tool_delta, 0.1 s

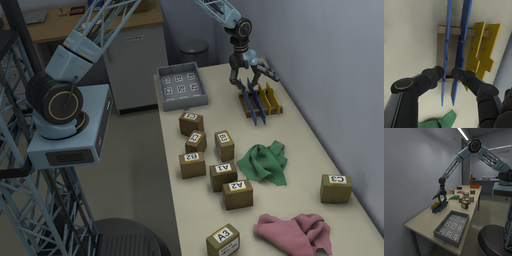R 157 908 1435, 12 99 2, 98 -13 15, 12, tips 0 -19 176, 30 124 157, 0 17 178, -30 124 157. Camera 1019, -5 61 79, 100 9 0

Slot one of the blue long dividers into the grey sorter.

R500499501500499504501t500500500i500500500m500501500r500500500
